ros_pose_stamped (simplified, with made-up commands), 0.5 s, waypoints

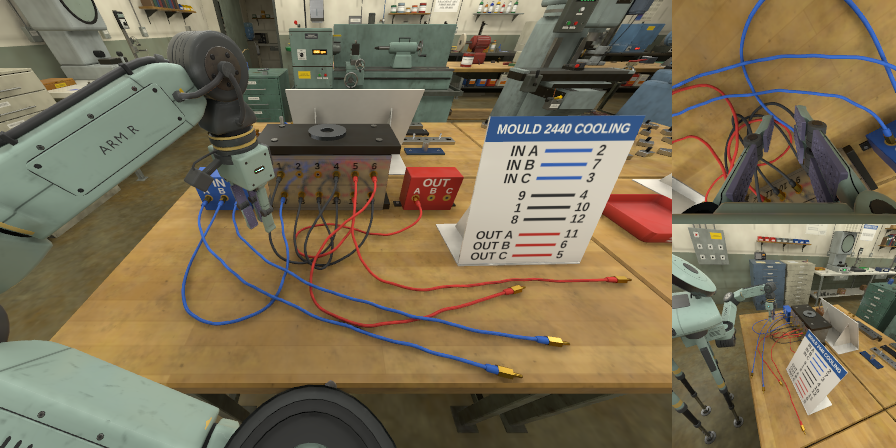R 597 35 123, 1 -4 -100, 78 62 -2, 26. Base. Head -14 41. Camera 237 -21 405, 73 -19 -66, -25 -97 0
pose: {position: {x: 0.5969, y: 0.0353, z: 0.1232}, orientation: {x: 0.434, y: 0.901, z: -0.017, w: 0.014}}
gripper: {position: 0.0257}
base: {forward: 0.0000, left: 0.0000, turn_left: 0.000}
head: {pan: -0.251, tilt: 0.721}

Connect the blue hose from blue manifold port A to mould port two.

pose: {position: {x: 0.4605, y: -0.1047, z: 0.1060}, orientation: {x: 0.647, y: 0.761, z: -0.042, w: 0.022}}
base: {forward: 0.0002, left: 0.0000, turn_left: 0.000}
head: {pan: -0.252, tilt: 0.718}
